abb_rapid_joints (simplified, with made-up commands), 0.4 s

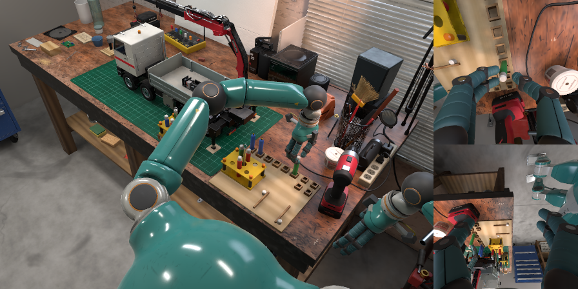R joints 118 100 -62 134 124 -78 -108, 360 -191 989, 4 33 -94, -99 12 0, 110, tips 0 -64 146, 12 63 147, -12 63 147. L joints 135 41 -98 70 -65 84 33, 591 50 921, 0 1 -100, 93 -36 -1, 21, tips 0 20 146, 12 -18 147, -12 -18 147. Torso joints 366. Base. Camera -227 -184 1735, 60 41 -69, 57 -82 0
T_ROB_R: MoveAbsJ [117.9,99.9,-61.8,133.9,124.0,-78.1,-108.4], v10, fine, tool0;
T_ROB_R: g_MoveTo 109.8;
T_ROB_R: Set_thumb [0.0,-63.8,145.7];
T_ROB_R: Set_index [11.5,63.1,146.8];
T_ROB_R: Set_middle [-11.5,63.1,146.8];
T_ROB_L: MoveAbsJ [135.3,41.5,-97.8,70.4,-65.5,83.7,32.6], v10, fine, tool0;
T_ROB_L: g_MoveTo 20.7;
T_ROB_L: Set_thumb [0.0,19.6,145.8];
T_ROB_L: Set_index [11.5,-18.4,146.6];
T_ROB_L: Set_middle [-11.5,-18.1,146.9];
Set_torso [366.0];
Set_base [0.0,0.0,0.0];

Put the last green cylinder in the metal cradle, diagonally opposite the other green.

T_ROB_R: g_MoveTo 109.9;
T_ROB_R: Set_thumb [0.0,-64.0,145.7];
T_ROB_R: Set_index [11.5,62.6,147.2];
T_ROB_R: Set_middle [-11.5,62.6,147.2];
T_ROB_L: MoveAbsJ [133.9,41.4,-98.2,71.3,-66.4,82.0,33.1], v40, fine, tool0;
T_ROB_L: g_MoveTo 21.0;
T_ROB_L: Set_thumb [0.0,20.2,145.9];
T_ROB_L: Set_index [11.5,-18.5,146.5];
T_ROB_L: Set_middle [-11.5,-18.2,146.8];
